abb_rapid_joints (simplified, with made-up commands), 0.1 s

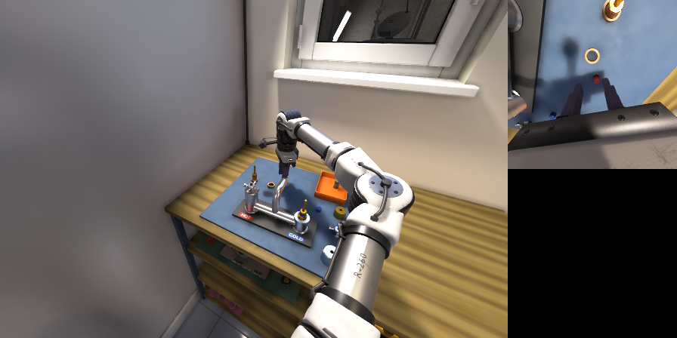R joints 29 101 -91 68 -79 93 107, 867 59 74, 0 0 -100, 93 38 1, 36. Torso joints 498. Base. Camera 255 22 526, 79 20 -58, 25 -97 0
MoveAbsJ [29.2,101.3,-90.7,68.1,-79.2,93.2,106.9], v10, fine, tool0;
g_MoveTo 36.4;
Set_torso [497.8];
Set_base [0.0,0.0,0.0];

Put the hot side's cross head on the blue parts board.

MoveAbsJ [30.7,104.2,-87.6,74.0,-76.7,96.2,110.1], v300, fine, tool0;
Set_base [-0.1,0.0,0.0];
